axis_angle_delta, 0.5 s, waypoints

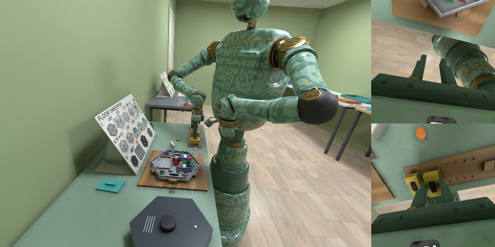R 212 -130 69, 1 0 -100, -50 -87 0, 29. L 252 179 123, 0 0 -100, -50 -87 0, 32. Base. Camera 725 675 512, -45 -81 -38, -89 46 6

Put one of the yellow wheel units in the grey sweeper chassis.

right position: 9.5 7.1 3.8; rotation: 0.17 0.78 -0.60 0.7; gripper: 0.0
left position: 0.0 0.0 0.0
base: 0.0 0.0 0.0
